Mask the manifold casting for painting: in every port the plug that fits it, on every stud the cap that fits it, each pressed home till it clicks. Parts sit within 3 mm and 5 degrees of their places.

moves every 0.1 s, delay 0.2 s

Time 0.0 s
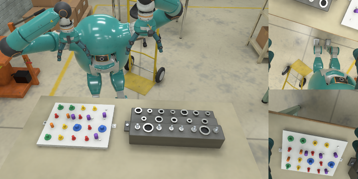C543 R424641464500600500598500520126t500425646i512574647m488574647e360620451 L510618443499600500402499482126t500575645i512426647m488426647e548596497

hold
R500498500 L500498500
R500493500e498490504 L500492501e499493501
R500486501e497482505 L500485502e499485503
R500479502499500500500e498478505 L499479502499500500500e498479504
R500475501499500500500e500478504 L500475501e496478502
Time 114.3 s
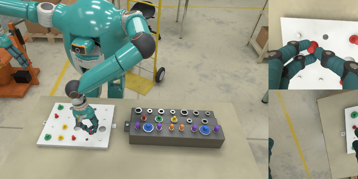C543 R355636445500600500597500477126t500425646i512574647m488574647e308588503 L454681385509599493401509506000t500509644i512488647m488499643e516590411

L549477508e545483523
L549477508t500490496e543484526
L549477508
L551482509
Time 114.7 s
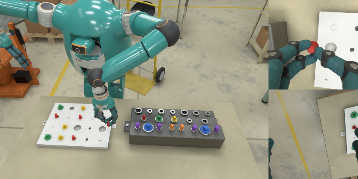C543 R355636445500600500597500477126t500425646i512574647m488574647e308588503 L475671389508599493401509506000t500509644i512489647m488500643e536583421

L552486508
L553493509
L554498509
L554500509
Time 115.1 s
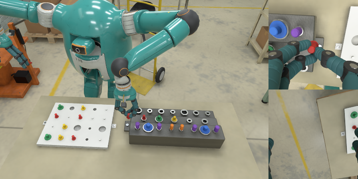C543 R355636445500600500597500477126t500425646i512574647m488574647e308588503 L498664392508599493401509506000t500509644i512489647m488500643e555583436

L554500509
L554503509
L554506509
L553509509
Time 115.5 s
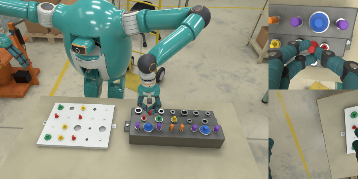C543 R355636445500600500597500477126t500425646i512574647m488574647e308588503 L522664396508599493401509506000t500509644i512489647m488500643e569586454

L554511509
L554511509501500499500
L551511509e508506525
L545510508e506507521
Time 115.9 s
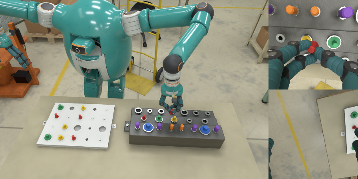C543 R355636445500600500597500477126t500425646i512574647m488574647e308588503 L546668400508599493401509506000t500509644i512489647m488500643e575589468

L535507505
L520504504
L506501501i500517493
hold
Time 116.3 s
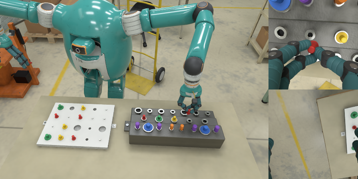C543 R355636445500600500597500477126t500425646i512574647m488574647e308588503 L564672402509599494401509506000t500509644i512489647m488500643e577591475

hold
L499510495498500498500
L498520491497500497500
L499520494498500498500
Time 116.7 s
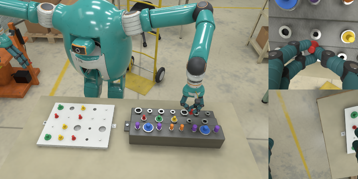C543 R355636445500600500597500477126t500425646i512574647m488574647e308588503 L564672402509599493401510506000t500509644i512489647m488500643e577591474

L500514498
L500510500
L500509500
L500508500
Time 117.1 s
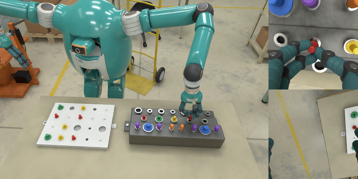C543 R355636445500600500597500477126t500425646i512574647m488574647e308588503 L564680400512599490401512506000t500509644i512489647m488500643e576590470

L499508500
L500508500
L500509501
hold
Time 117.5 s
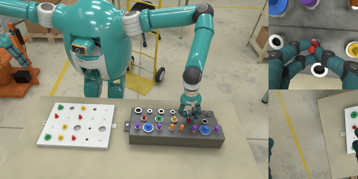C543 R355636445500600500597500477126t500425646i512574647m488574647e308588503 L563684400512599490401512506000t500509644i512489647m488500643e575590468

L501507500500500500500
Lt500492497i500517492
hold
L502504501
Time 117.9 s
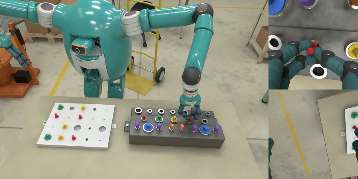C543 R355636445500600500597500477126t500425646i512574647m488574647e308588503 L563684400512599489401513506000t500508643i512489647m488500643e575590468

L501500500
L500497500
L500497500
L500497500t500493498i500515493m500502500
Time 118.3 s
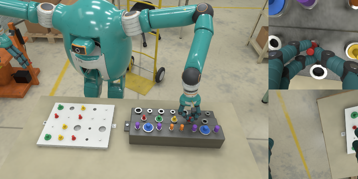C543 R355636445500600500597500477126t500425646i512574647m488574647e308588503 L563684400512599490401512506000t500508644i512489647m488500643e575590468

Lt500492497i500516492m500503499
Lt500490496i500517492
Lt500493497i500513495m500502499
L500499500t500498499i500504499m500501500
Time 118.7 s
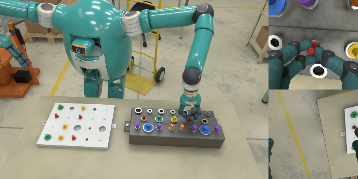C543 R355636445500600500597500477126t500425646i512574647m488574647e308588503 L563684400512599490401512506000t500509645i512490647m488500643e575590469

L499500500t500501500i500499500m500499500
L499499500t500502500i500498499m500497500
L500497500t500503500i500497499m500496500
L500491500t500504500i500496499m500495500
L498485501t500504500m500492501
L488483502t500505500i500497500m500489502
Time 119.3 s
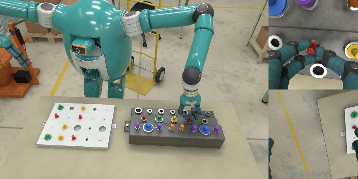C543 R355636445500600500597500477126t500425646i512574647m488574647e308588503 L563683399512599490401512506003t500512645i512486647m488497643e576590469

L475484503m500490502
L462490505m500493502
L453497507
L450500508501500501500m500498501
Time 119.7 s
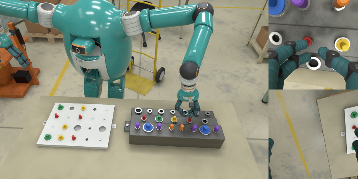C543 R355636445500600500597500477126t500425646i512574647m488574647e308588503 L556676401512599489401512506015t500517645i512483647m488486645e576590470

L449500509
L450501509
L449501509e487495470
L450500509e484493467
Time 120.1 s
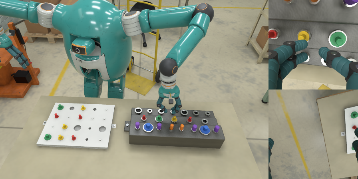C543 R355636445500600500597500477126t500425646i512574647m488574647e308588503 L534675405511599490401512506017t500518645i512483647m488484646e572589460

L450499509500500501500e479491465
L450501511501500501500
L449501510
L450504510501500501500
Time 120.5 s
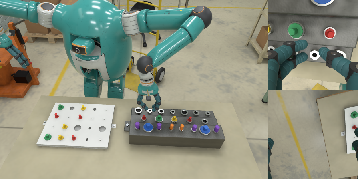C543 R355636445500600500597500477126t500425646i512574647m488574647e308588503 L512675409511599491401512506017t500518645i512483647m488484647e563585445

L450506511
L450506512e458498462
L451506512500500501500e455499465
L450506511e452501468
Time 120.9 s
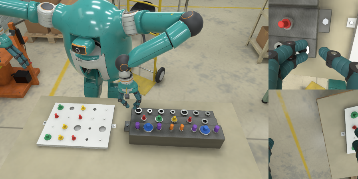C543 R355636445500600500597500477126t500425646i512574647m488574647e308588503 L490677415511599492401512506017t500518645i512483647m488484647e546585427

L450507512501500501500e450506471
L451506512e450504477
L451508513e448507480
L451506513500500501500e448507485
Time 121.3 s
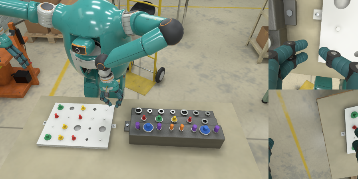C543 R355636445500600500597500477126t500425646i512574647m488574647e308588503 L468680420510599492401511506017t500518645i512483647m488484647e524586414

L451507514e448509489
L451507514500500501500e450509493
L452506513500500502500e451509497
L458506513
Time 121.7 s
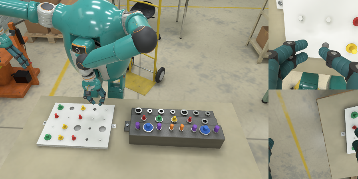C543 R355636445500600500597500477126t500425646i512574647m488574647e308588503 L447683426510599493401511506017t500518645i512483647m488484647e500590410

L467504510
L482501505
L495501502
hold
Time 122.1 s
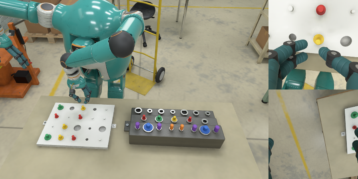C543 R355636445500600500597500477126t500425646i512574647m488574647e308588503 L430685431509599493401510506017t500518645i512483647m488484647e486593410

hold
L502509499
L503518499
L502521499
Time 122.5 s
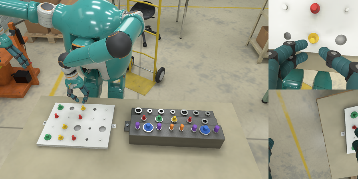C543 R355636445500600500597500477126t500425646i512574647m488574647e308588503 L430685431509599493401509506017t500518645i512483647m488484647e486594409

L501518500t500497501i500504500m500504500
L500513500t500496501i500505500m500505500
L500509500t500496500i500505500m500505500
L500505500t500494500i500505500m500505500
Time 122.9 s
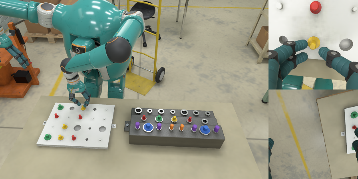C543 R355636445500600500597500477126t500425646i512574647m488574647e308588503 L431694431509599493401509506014t500516646i512485647m488485647e485599409

Lt500494500i500505500m500505500
Lt500499500i500501500m500505500
Lt500501499m500505500
L500499500t500494498i500505498m500502499
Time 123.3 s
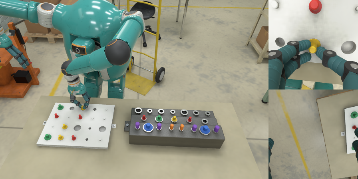C543 R355636445500600500597500477126t500425646i512574647m488574647e308588503 L431695431509599493401509506004t500511646i512488647m488491647e485600409

L500497500t500488495i500509496m500505497
L500493500t500483493i500513495m500508495
L501487500i500515494
L505481498t500488494
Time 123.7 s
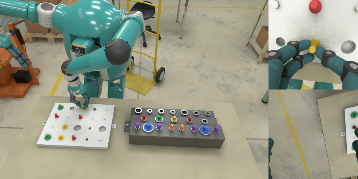C543 R355636445500600500597500477126t500425646i512574647m488574647e308588503 L431695431509599493401509506000t500509645i512488647m488496645e485599409

L520479494i500517493e524480501
L536480490e540478501
L546484487e550483503
L549489487e553488505
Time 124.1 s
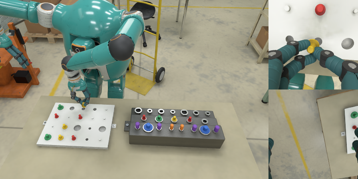C543 R355636445500600499597500477126t500425646i512574647m488574647e308588503 L437686429508599492401509506000t500507645i512487647m488499643e495591409

L550490487e555489510
L549491488501500499500e554490514
L550490488e555490519
L550491489e554493523
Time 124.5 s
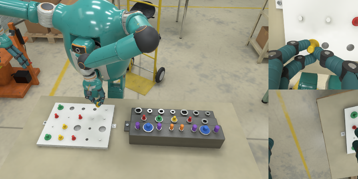C543 R355636445500600500597500477126t500425646i512574647m488574647e308588503 L458681423508599493401509506000t500507645i512487647m488499643e520586413

L550490489e552495528
L550489488e553494534
L550490489e548498537
L550490490e544500540
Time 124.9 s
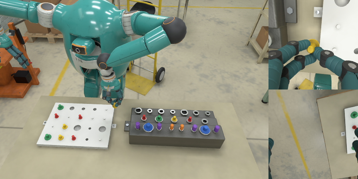C543 R355636445500600500597500477126t500425646i512574647m488574647e308588503 L480677418508599493401509507000t500507645i512487647m488499643e544584426

L551491490e541502542
L550491490
L550495491
L551498491
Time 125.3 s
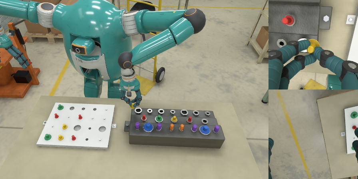C543 R355636445500600500597500477126t500425646i512574647m488574647e308588503 L502672413508599493401508507000t500507645i512487647m488499643e563585444

L552500491t500489495i500518492
L552500492500500499500
L552500493
L552500492
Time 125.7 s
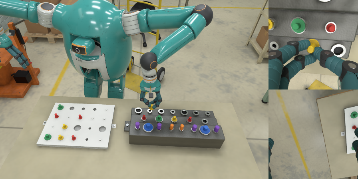C543 R355636445500600500597500477126t500425646i512574647m488574647e308588503 L524672409508599493401508506000t500507645i512487647m488499643e573588461

L552500493
L551500493e506506521
L552500494e505507518
L552500494
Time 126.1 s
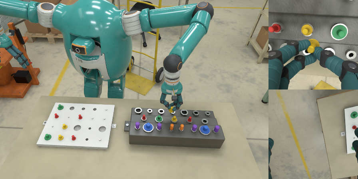C543 R355636445500600500597500477126t500425646i512574647m488574647e308588503 L547672406508599493401509506000t500508645i512488647m488499643e576590473

L551500495
L550501495
L544500495500500499500
L535500497
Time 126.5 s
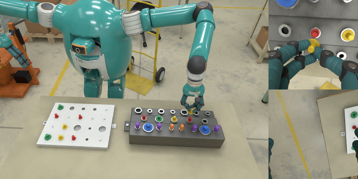C543 R355636445500600500597500477126t500425646i512574647m488574647e308588503 L570672403508599493401508506000t500508645i512488647m488499643e577591477

L519500498
L506501499
L500500500
hold
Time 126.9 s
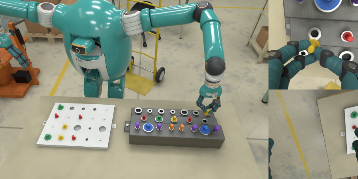C543 R355636445500600500597500477126t500425646i512574647m488574647e308588503 L582672401508599493401509506000t500508645i512488647m488499643e577591476

L500502499
L499511495499500499500
L498520492498500498500t500490495
L499519494
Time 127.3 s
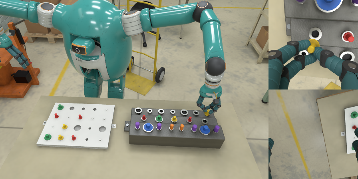C543 R355636445500600500597500477126t500425646i512574647m488574647e308588503 L582673401509599493401509506000t500508645i512488647m488499643e577591475

L500513498
L500510500
L500509500
L500508500
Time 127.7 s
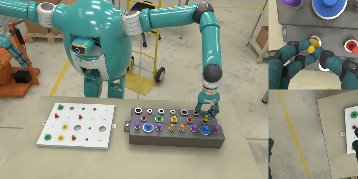C543 R355636445500600500597500477126t500425646i512574647m488574647e308588503 L581680399510599491401511506000t500508645i512488647m488499643e576590471

L500508500
L499508500
L499508501
L500508500
